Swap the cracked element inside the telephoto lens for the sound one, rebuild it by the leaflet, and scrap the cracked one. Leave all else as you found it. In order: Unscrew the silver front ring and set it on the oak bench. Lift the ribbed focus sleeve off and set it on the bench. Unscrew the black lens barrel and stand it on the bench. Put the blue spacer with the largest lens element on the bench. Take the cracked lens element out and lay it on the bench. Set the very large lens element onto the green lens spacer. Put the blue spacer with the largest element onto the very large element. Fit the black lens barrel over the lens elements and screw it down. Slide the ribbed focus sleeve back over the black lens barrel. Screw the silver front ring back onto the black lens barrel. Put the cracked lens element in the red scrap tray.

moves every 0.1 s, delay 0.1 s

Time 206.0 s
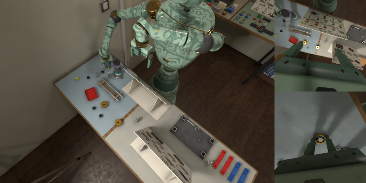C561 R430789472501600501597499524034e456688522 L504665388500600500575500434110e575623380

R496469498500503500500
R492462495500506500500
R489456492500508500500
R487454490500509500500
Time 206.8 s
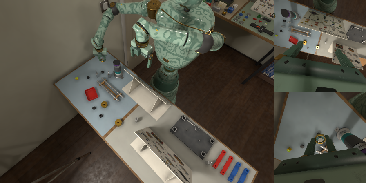C561 R421756466500600500600500506034e454675527 L504665388500600500575500434110e575623380

R497488497
hold
hold
hold
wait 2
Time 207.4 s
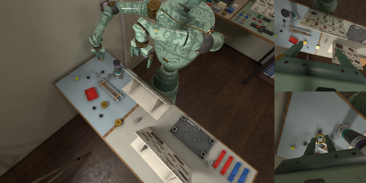C561 R420752465500600500600500502034e454673527 L504665388500600500575500434110e575623380

B503498505
B507495513
R499500500 B512492523
B517490531
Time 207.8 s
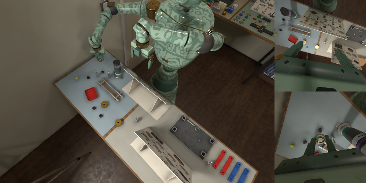C561 R418752461500600500600500505034e451673524 L504665385500600500577500436110e575623380

B521488537
B523487541
B524486543
B524486543
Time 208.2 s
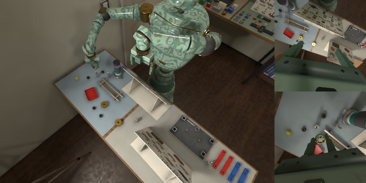C561 R411752438500600500599500516034e438673506 L505665373500600500584500445110e576623376

B523487541
B520488536
B516490530
B512492522
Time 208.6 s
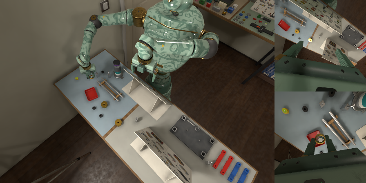C561 R406752415500600500596500528034e425673485 L507665361500600500590500456110e578623372

B507496513
hold
hold
hold
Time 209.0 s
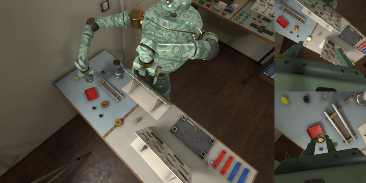C561 R406752408500600500595500531034e421673476 L508665357500600500591500459110e579623371

hold
hold
hold
hold
